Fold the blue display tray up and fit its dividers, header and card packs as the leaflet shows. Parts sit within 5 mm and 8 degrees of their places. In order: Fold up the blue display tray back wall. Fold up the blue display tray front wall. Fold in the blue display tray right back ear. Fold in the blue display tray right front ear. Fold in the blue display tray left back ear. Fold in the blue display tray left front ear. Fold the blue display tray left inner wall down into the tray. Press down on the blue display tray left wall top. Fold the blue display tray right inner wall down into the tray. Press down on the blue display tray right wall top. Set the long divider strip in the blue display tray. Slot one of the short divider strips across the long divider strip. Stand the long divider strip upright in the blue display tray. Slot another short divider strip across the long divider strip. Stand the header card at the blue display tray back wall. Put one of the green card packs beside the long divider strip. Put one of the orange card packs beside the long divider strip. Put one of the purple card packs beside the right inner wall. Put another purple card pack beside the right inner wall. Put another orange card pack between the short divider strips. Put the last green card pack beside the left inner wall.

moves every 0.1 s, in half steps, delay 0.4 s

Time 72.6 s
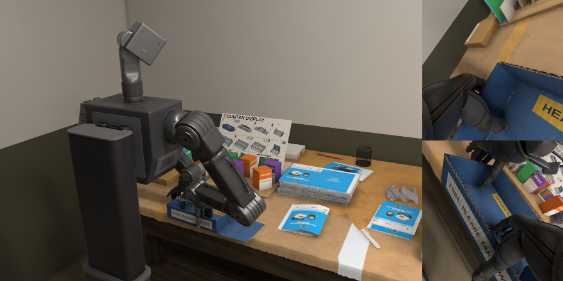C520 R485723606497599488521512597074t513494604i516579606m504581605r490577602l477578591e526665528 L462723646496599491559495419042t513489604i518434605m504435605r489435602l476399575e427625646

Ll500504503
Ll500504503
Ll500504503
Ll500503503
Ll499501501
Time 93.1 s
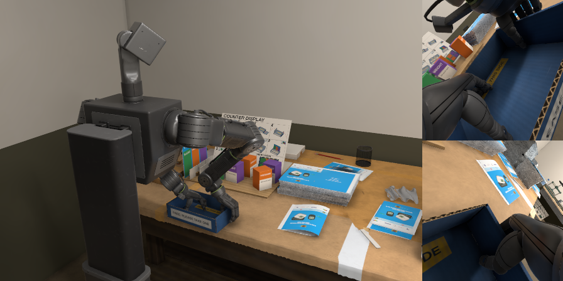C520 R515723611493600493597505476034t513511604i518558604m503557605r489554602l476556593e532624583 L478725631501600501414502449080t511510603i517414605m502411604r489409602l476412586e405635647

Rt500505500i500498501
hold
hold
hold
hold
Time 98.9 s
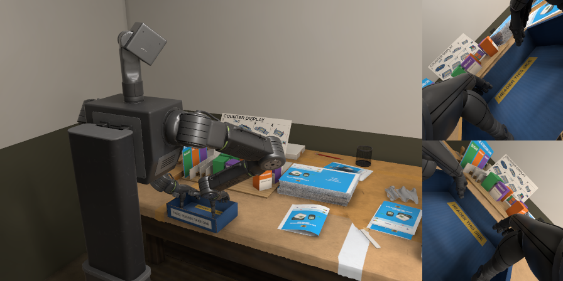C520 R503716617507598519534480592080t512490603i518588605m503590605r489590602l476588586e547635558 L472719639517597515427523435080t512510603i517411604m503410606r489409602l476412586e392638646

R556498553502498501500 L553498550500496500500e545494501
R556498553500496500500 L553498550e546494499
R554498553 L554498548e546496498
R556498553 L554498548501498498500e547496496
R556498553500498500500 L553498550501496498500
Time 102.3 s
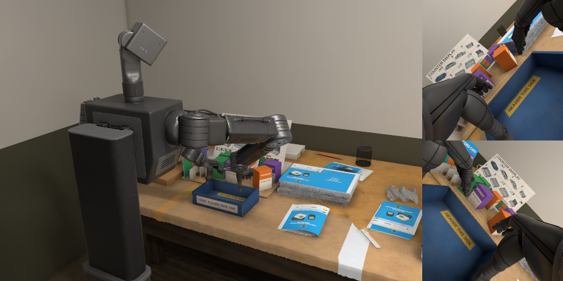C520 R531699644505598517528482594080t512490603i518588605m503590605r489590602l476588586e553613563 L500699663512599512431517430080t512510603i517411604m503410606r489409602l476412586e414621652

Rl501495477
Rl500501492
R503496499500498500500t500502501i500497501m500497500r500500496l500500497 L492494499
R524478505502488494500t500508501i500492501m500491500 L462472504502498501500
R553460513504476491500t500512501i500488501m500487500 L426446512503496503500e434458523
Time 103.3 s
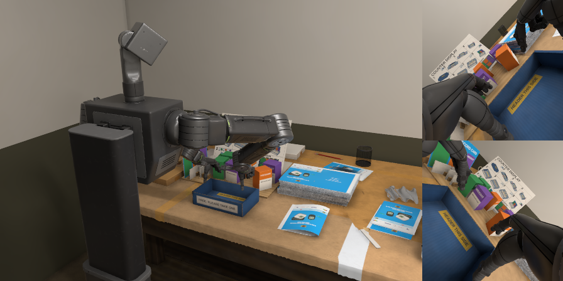C520 R536695646507598518521481596068t512498604i520578607m505579605r492534556l482532550e555609561 L494694664511598513431517429080t512510603i517411604m503410606r489409602l476412586e405616655

R565504447508454480500t500510500i500488500m500488500 L351460525502494505500e360458477
R537514427508454480500t500511500i500488500m500493500 L350464522502494505500e359466463
R514520413508454480500t500511500i500492500m500495500 L350464522502494505500e357470449
R490526405508454480500t500511500i500495500m500497500 L348466522503494503500e357482432
R474526405510454480500t500502500 L348468522503494503500e355488416
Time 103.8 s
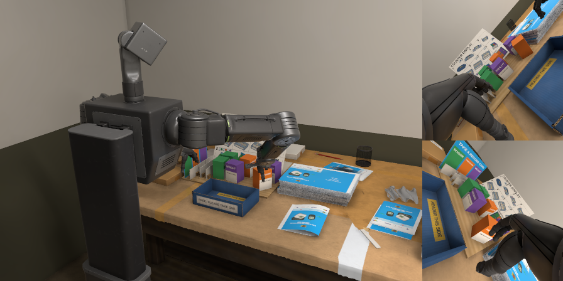C520 R556690645512595527488474596042t512508604i520565605m505561605r492534556l482532550e559610550 L466684669508598516434517427080t512510603i517411604m503410606r489409602l476412586e379607655

R464526414510452480500t501512497i499492498m500492497r500500498l500501498 L348468522503494503500e366490406
R465524427510456480500t500504500i500499500m500499500r500500499l501500500 L348470522502494505500
R475516451506468485500t501509498i500497499m500497499l501500500 L350470522502494505500
R485510474503482493500t501516495i499493498m499495498r500501498l500500499 L350472522502494505500
Rt500499500i500501500m500501500r500500501l500500501 L350470522504494506500
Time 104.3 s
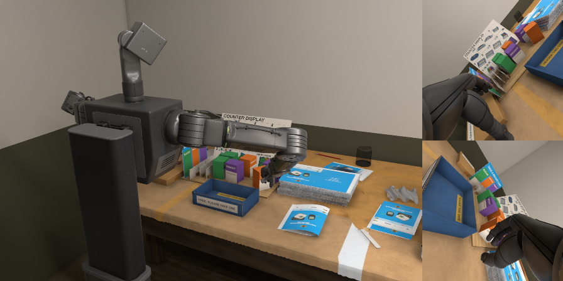C520 R557695629515592537455473585020t512521605i520554605m505553605r492534556l482532550e561618531 L437677674505598518436517425080t512510603i517411604m503410606r489409602l476412586e349603641

Rt499494502i501504501m500505502r500500501l500500501 L348472522504492506500
L349472520506490507500
Rm500503501 L357474516508490508500e457496400
L395480513506492507500e473498430
L441488506e486500462
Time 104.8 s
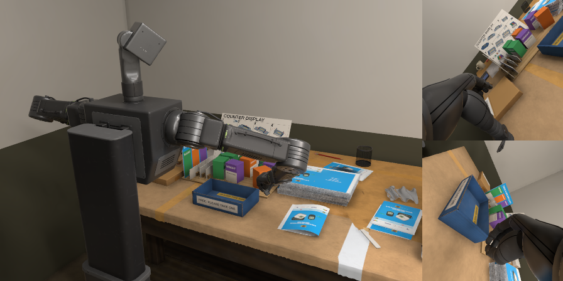C520 R553697621515589543438474574003t513533602i519549604m505549603r492534555l482533550e561621526 L407672679501598520439516423080t512510603i517411604m503410606r489409602l476412586e329602617

Le498500490
hold
hold
L499498497
B502502502
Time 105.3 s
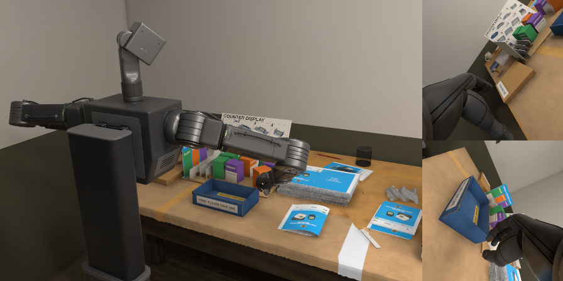C520 R553697621515589543438474574014t512526604i520553605m505553605r492534555l482533550e561621526 L385668682496597523442517420080t512510603i517411604m503410606r489409602l476412586e323602604

B506509508
B513520516
B519530524
B525539532
B529547539
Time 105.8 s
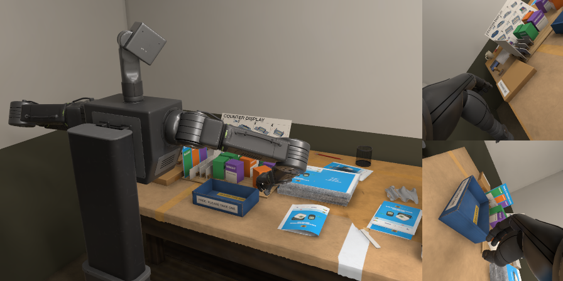C520 R552697622514589543438474574015t512526604i520553605m505553605r492534555l482533550e560621528 L384667682495597524442517420080t512510603i517411604m503410606r489409602l476412586e322601604

R497498501 B533554543
B535557546
B536558547
B535557547
B533554544
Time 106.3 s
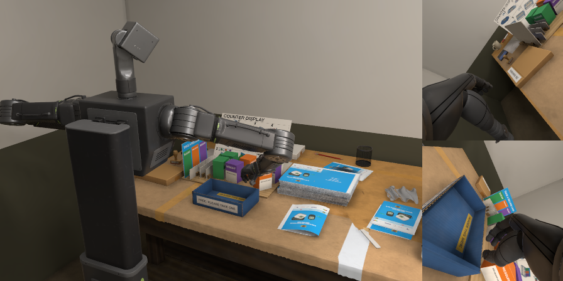C520 R532697654510589544431474567015t512526604i520553605m505553605r492534555l482533550e548621565 L358668696493597523451516414080t512510603i517411604m503410606r489409602l476412586e303601612

B530549540
B526541534
B521533527
B514523519
B508512510
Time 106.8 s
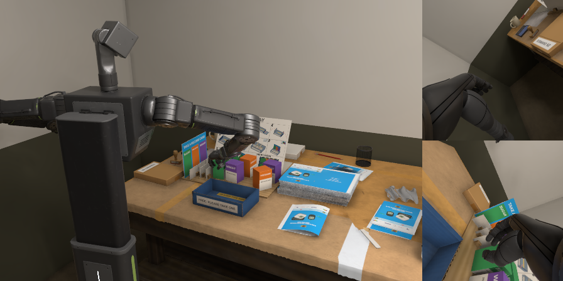C520 R495697699503589545421474555015t512526604i520553605m505553605r492534555l482533550e526621612 L316668711490597521466516407080t512510603i517411604m503410606r489409602l476412586e277601619

hold
hold
hold
hold
hold
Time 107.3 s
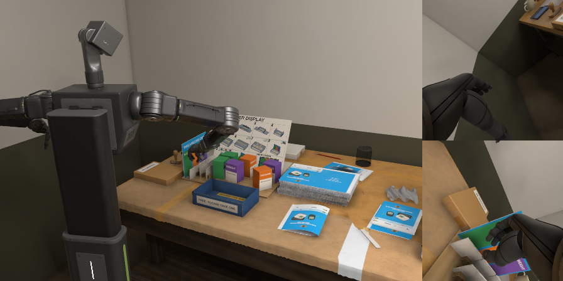C520 R475697716499589545417475549015t512526604i520553605m505553605r492534555l482533550e516621628 L296668715488597520473517405080t512510603i517411604m503410606r489409602l476412586e266601620

hold
hold
hold
R506500502
R520504536
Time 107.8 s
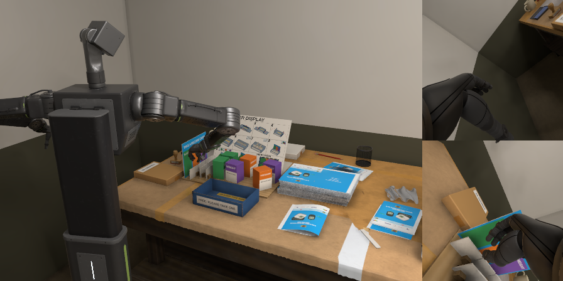C520 R476697716499589545417474549015t512526604i520553605m505553605r492534555l482533550e516621628 L297668715488597520473517405080t512510603i517411604m503410606r489409602l476412586e267601621

R534510575
R532522611
R521532621
R507528594
hold
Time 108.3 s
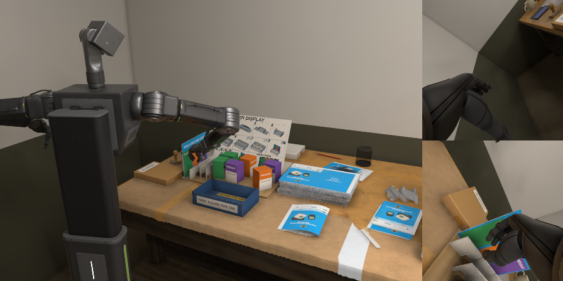C520 R478698718499589545417474549015t512526604i520553605m505553605r492534555l482533550e514623632 L297667715488597521473517405080t512510603i517411604m503410606r489409602l476412586e267601621

hold
hold
hold
hold
hold
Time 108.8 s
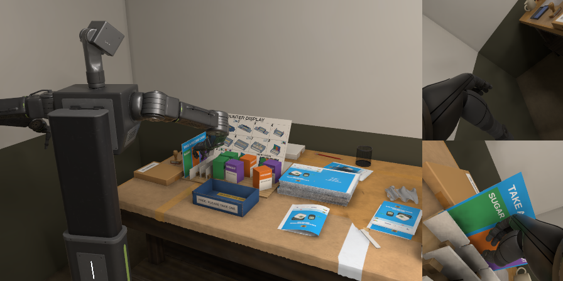C520 R481703737499589545417474549015t512526604i520553605m505553605r492534555l482533550e504629645 L297668715488597520473516405080t512510603i517411604m503410606r489409602l476412586e267601621

hold
R500500500
hold
hold
hold
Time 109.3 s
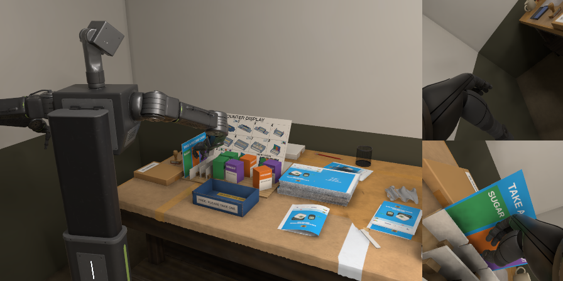C520 R481703737499589545417474549015t512526604i520553605m505553605r492534555l482533550e504629645 L297668715488597520473517405080t512510603i517411604m503410606r489409602l476412586e267601621

R501516498
R500534500
R500544500502502501500
R498544499
R501540498
R501538498
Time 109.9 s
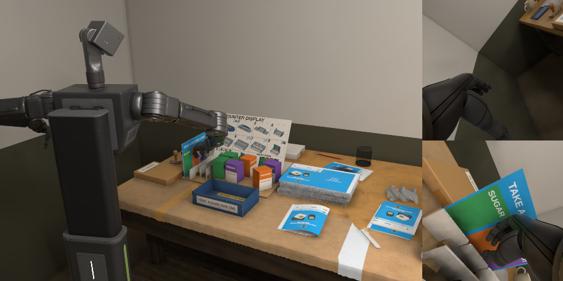C520 R481704737499589545417474549015t512526604i520553605m505553605r492534555l482533550e503631646 L297668715488597520473517405080t512510603i517411604m503410606r489409602l476412586e267601621

R501526498
R501514498
hold
hold
hold
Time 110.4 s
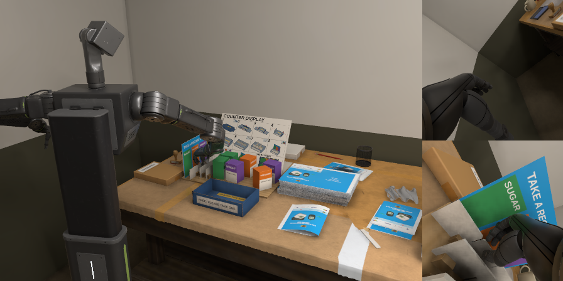C520 R481712738499589546417474549015t512526604i520553605m505553605r492534555l482533550e497637647 L297668715488597520473517405080t512510603i517411604m503410606r489409602l476412586e267601621

hold
hold
hold
R502498496
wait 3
Rt500503500i500498500m500497500
Rt500505500i500496500m500495500
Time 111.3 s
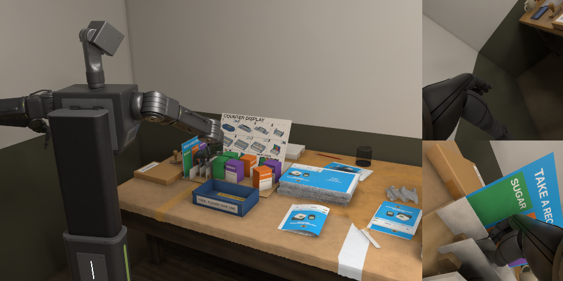C520 R481714738499589546417474550015t512526604i520553605m505553605r492534555l482533550e497638647 L297668715488597520473517405080t512510603i517411604m503410606r489409602l476412586e267601621

Rm500495500
Rt500504500i500496500m500495500
Rt500504500i500496500m500495500
Rt500504500i500496500m500495500
Rt500504500i500495500m500500499
Rt500499500i500495500
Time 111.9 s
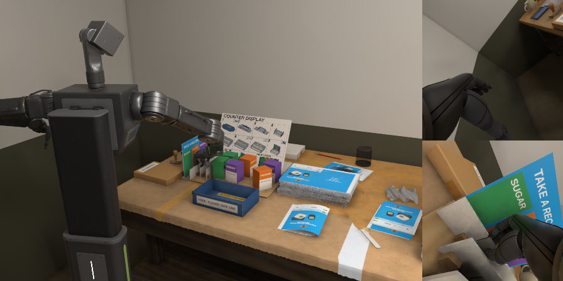C520 R481714737499589546417474550006t512530604i520549605m505548605r492534555l482533550e497638647 L297668715488597520473517405080t512510603i517411604m503410606r489409602l476412586e267601621

Rt501504498i499499499m500496498
Rt501509497i498498498m500493498r500500498l500500498
Rt501512496i498497498m500493498
Rr500500497l501500498
R500494496l501501498
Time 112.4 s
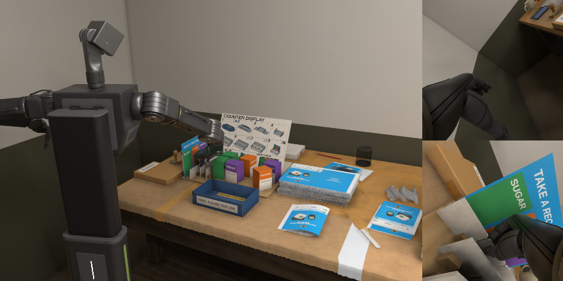C520 R481713737499589546417474550001t512532605i521545606m505547605r492534555l482533550e497638647 L297668715488597520473517405080t512510603i517411604m503410606r489409602l476412586e267601621

R499474497m499493497r500500498
R499448497499498497500r500500498l500500498
R497420501493498486500
R498402499486500477500r500500498l500500498
R504398484485512479500
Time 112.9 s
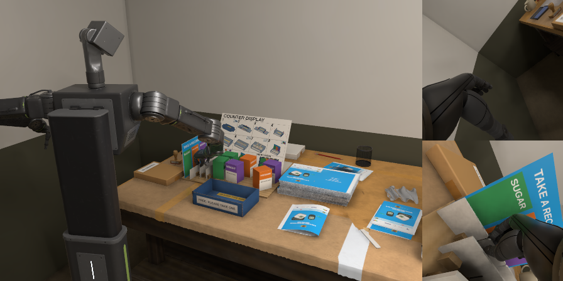C520 R481713737499589546417474550000t512534604i519545605m506546606r492534552l483533547e498637647 L297668715488597520473517405080t512510603i517411604m503410606r489409602l476412586e267601621

R514400467488526486500m499495497r500500498l500501498
R522408446493538495500
R526414431498546499500
R531424420499550502500m500496498r500501499l500501499
R536432413499550502500e530398449
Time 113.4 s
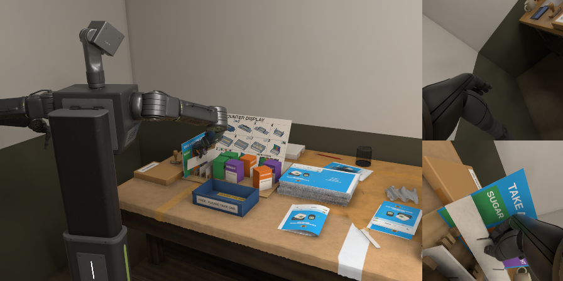C520 R481697737510591541416486553000t513534604i519545605m506544605r492534550l482534545e508616648 L297668715488597520473517405080t512510603i517411604m503410606r489409602l476412586e267601621

R540444404499552502500e537436422
R540456393496552498500e544472399
R539476384496554498500t500510496i500495498m499495498r499501499e545510387
R537490379496554498500e543536375
R536508376497554501500e533558373 Le501496503
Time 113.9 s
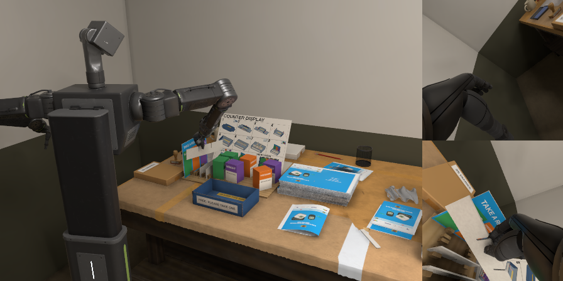C520 R486681723522591535436486576000t513534604i519546605m506545605r492534548l482535543e515592639 L297668715488597520473517405080t512510603i517411604m503410606r489409602l476412586e267601621

R536522376497552501500e522560379
R538534377498554499500e511554396
R539542380498554499500e504542413
R538546382499554497500e498534432
R537550385499554497500e498524447
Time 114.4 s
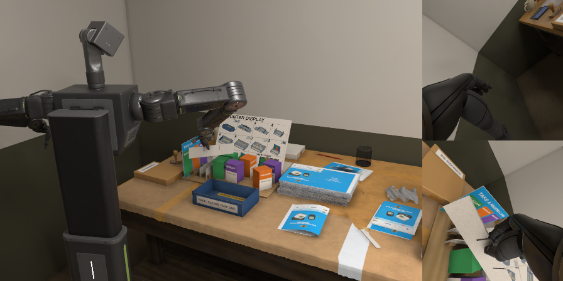C520 R494678701532591524468486594000t513533604i520545605m505545605r491535547l482535543e523599615 L297667715488597521473517405080t512510603i517411604m503410606r489409602l476412586e267601621

R536550392498554499500e497516464
R534550397500554500500
R534546408500554500500
R530542417500554500500
R526536431500552500500
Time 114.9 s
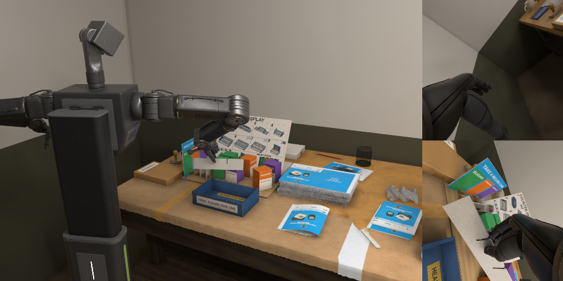C520 R502687677539591510504487599000t513533604i520545605m505545605r491535547l482535543e523605601 L297668715488597520473517405080t512510603i517411604m503410606r489409602l476412586e267602621

R522530442498552499500
R516522461498540499500
R509514478498526499500
hold
hold
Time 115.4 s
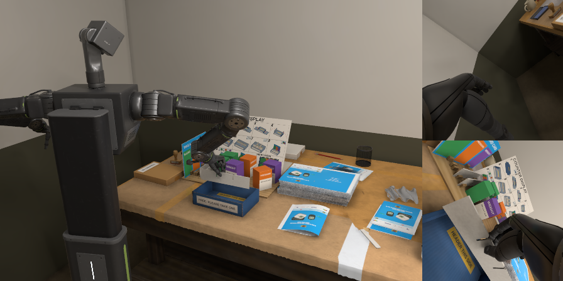C520 R508695659540592496539487591000t513533604i520545605m505545605r491535547l482535543e523608601 L297667715488597521473517405080t512510603i517411604m503410606r489409602l476412586e267601621

R499500497
hold
R499498497498498499500
R497498501495492496500
R497500501492488492500
